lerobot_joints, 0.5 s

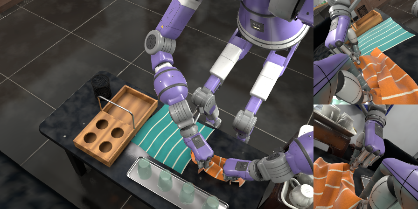R joints 66 21 -65 85 54 -31 -26, 466 92 508, 10 25 -96, 35 90 27, 0, tips 13 31 124, 18 44 123, 7 45 63, -10 43 56. L joints 73 55 -72 91 96 -39 -63, 445 188 504, 0 -1 -100, -22 98 -1, 0, tips 14 -38 125, 16 -53 126, 6 -45 63, -10 -43 56. Torso joints 231. Base. Camera 958 252 1485, -49 -38 -79, -61 79 0
{"right_j1.pos": 65.6, "right_j2.pos": 20.6, "right_j3.pos": -64.9, "right_j4.pos": 85.1, "right_j5.pos": 54.4, "right_j6.pos": -30.7, "right_j7.pos": -25.9, "right_grip.pos": 0, "right_thumb_x.pos": 13.2, "right_thumb_y.pos": 31.0, "right_thumb_z.pos": 124.1, "right_index_x.pos": 17.8, "right_index_y.pos": 44.3, "right_index_z.pos": 123.3, "right_middle_x.pos": 6.5, "right_middle_y.pos": 44.8, "right_middle_z.pos": 62.9, "right_ring_x.pos": -10.1, "right_ring_y.pos": 43.1, "right_ring_z.pos": 55.9, "left_j1.pos": 73.2, "left_j2.pos": 55.4, "left_j3.pos": -71.6, "left_j4.pos": 91.4, "left_j5.pos": 95.8, "left_j6.pos": -38.8, "left_j7.pos": -63.4, "left_grip.pos": 0, "left_thumb_x.pos": 14.2, "left_thumb_y.pos": -38.0, "left_thumb_z.pos": 125.2, "left_index_x.pos": 16.3, "left_index_y.pos": -52.5, "left_index_z.pos": 125.9, "left_middle_x.pos": 6.3, "left_middle_y.pos": -44.9, "left_middle_z.pos": 63.0, "left_ring_x.pos": -10.1, "left_ring_y.pos": -42.9, "left_ring_z.pos": 55.7, "t1.pos": 230.6, "forward.pos": 0.0, "left.pos": 0.0, "turn_left.pos": 0.0}

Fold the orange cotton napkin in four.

{"right_j1.pos": 72.6, "right_j2.pos": 21.6, "right_j3.pos": -62.4, "right_j4.pos": 97.5, "right_j5.pos": 51.4, "right_j6.pos": -49.1, "right_j7.pos": -15.5, "right_grip.pos": 0, "right_thumb_x.pos": 16.5, "right_thumb_y.pos": 47.8, "right_thumb_z.pos": 119.2, "right_index_x.pos": 19.7, "right_index_y.pos": 31.6, "right_index_z.pos": 117.4, "right_middle_x.pos": 6.5, "right_middle_y.pos": 44.5, "right_middle_z.pos": 63.5, "right_ring_x.pos": -10.1, "right_ring_y.pos": 42.4, "right_ring_z.pos": 56.5, "left_j1.pos": 72.8, "left_j2.pos": 67.7, "left_j3.pos": -67.7, "left_j4.pos": 106.0, "left_j5.pos": 101.3, "left_j6.pos": -29.3, "left_j7.pos": -53.1, "left_grip.pos": 0, "left_thumb_x.pos": 16.6, "left_thumb_y.pos": -57.1, "left_thumb_z.pos": 117.7, "left_index_x.pos": 20.2, "left_index_y.pos": -33.6, "left_index_z.pos": 118.0, "left_middle_x.pos": 6.3, "left_middle_y.pos": -44.9, "left_middle_z.pos": 62.9, "left_ring_x.pos": -10.1, "left_ring_y.pos": -42.9, "left_ring_z.pos": 55.6, "t1.pos": 230.7, "forward.pos": 0.1, "left.pos": -0.1, "turn_left.pos": 0.0}
